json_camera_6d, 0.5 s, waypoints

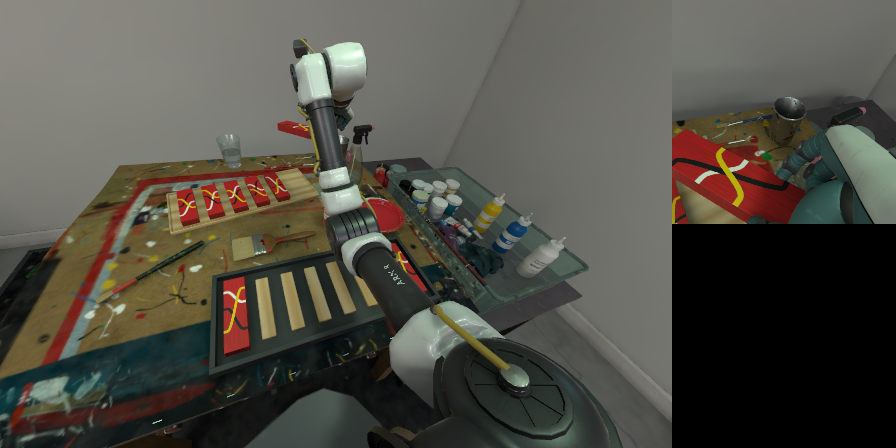R -45 -258 626, -46 52 72, 38 -62 69, 24, tips 27 20 124, 19 73 126, 6 45 63, -10 43 56, -22 42 51. Base. Head -39 37. Camera 510, 10 -71 -69
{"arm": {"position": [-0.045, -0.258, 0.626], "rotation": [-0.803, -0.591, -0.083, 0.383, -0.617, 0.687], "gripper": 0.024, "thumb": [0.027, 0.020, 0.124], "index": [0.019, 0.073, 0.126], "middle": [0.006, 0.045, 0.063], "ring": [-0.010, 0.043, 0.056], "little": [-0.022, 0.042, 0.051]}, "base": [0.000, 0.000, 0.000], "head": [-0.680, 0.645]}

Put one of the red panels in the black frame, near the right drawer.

{"arm": {"position": [0.003, -0.231, 0.572], "rotation": [-0.846, -0.249, -0.471, -0.181, -0.697, 0.694], "gripper": 0.009, "thumb": [0.023, 0.055, 0.112], "index": [0.020, 0.038, 0.112], "middle": [0.006, 0.045, 0.063], "ring": [-0.011, 0.043, 0.056], "little": [-0.021, 0.041, 0.052]}, "base": [0.000, 0.000, 0.000], "head": [-0.679, 0.645]}
